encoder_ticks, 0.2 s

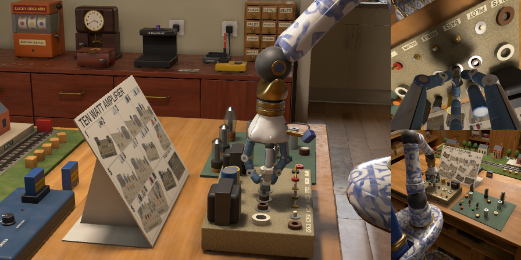R joints -43 20 -16 116 7 44 -16, 416 199 103, 3 1 -100, 78 62 3, 20, tips 0 -16 146, 16 10 146, -16 9 145. Torso joints 508. Base. Camera 341 1435 594, 17 -94 -30, -98 -18 0
1563,2270,1870,3363,2132,2549,1870,20,0,-16,146,16,10,146,-16,9,145,508,0,0,2048

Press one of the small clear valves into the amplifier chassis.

1563,2269,1870,3362,2132,2552,1871,25,0,-19,146,18,11,145,-18,11,145,508,0,0,2048
